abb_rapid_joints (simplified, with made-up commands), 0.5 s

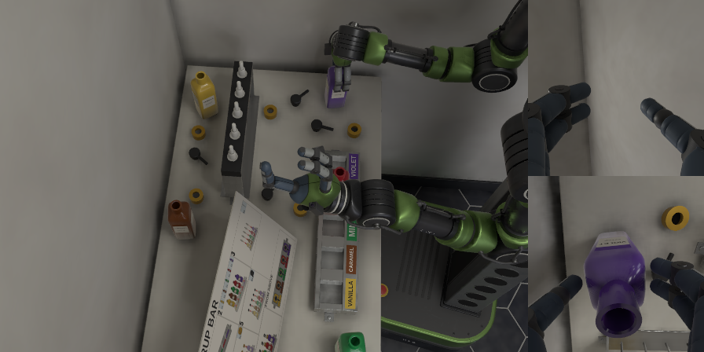R joints -8 -4 105 -37 -91 -107, 457 -227 135, -2 3 -100, -37 93 4, 67, tips 0 -43 146, 12 42 146, -12 42 146. L joints 15 -17 142 -1 -12 1, 464 323 665, 45 12 88, 85 23 -47, 50, tips 0 34 146, 12 -33 147, -12 -33 147. Torso joints 766. Base. Camera 366 734 1548, 13 -39 -91, -96 -28 -1
T_ROB_R: MoveAbsJ [-8.4,-3.6,104.8,-36.7,-90.8,-107.4], v10, fine, tool0;
T_ROB_R: g_MoveTo 67.5;
T_ROB_R: Set_thumb [0.0,-42.8,145.6];
T_ROB_R: Set_index [11.5,41.8,146.4];
T_ROB_R: Set_middle [-11.5,41.8,146.4];
T_ROB_L: MoveAbsJ [14.9,-17.3,141.7,-0.9,-12.3,0.7], v10, fine, tool0;
T_ROB_L: g_MoveTo 49.5;
T_ROB_L: Set_thumb [0.0,33.6,145.7];
T_ROB_L: Set_index [11.5,-33.1,146.7];
T_ROB_L: Set_middle [-11.5,-33.1,146.7];
Set_torso [766.2];
Set_base [0.0,0.0,0.0];

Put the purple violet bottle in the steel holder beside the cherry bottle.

T_ROB_R: MoveAbsJ [-8.5,-3.8,104.1,-36.8,-90.0,-106.8], v20, fine, tool0;
T_ROB_R: g_MoveTo 58.3;
T_ROB_R: Set_thumb [0.0,-37.8,145.6];
T_ROB_R: Set_index [11.5,36.7,146.4];
T_ROB_R: Set_middle [-11.5,36.8,146.4];
T_ROB_L: g_MoveTo 49.7;
T_ROB_L: Set_thumb [0.0,33.8,145.7];
T_ROB_L: Set_index [11.5,-32.8,147.1];
T_ROB_L: Set_middle [-11.5,-32.7,147.1];
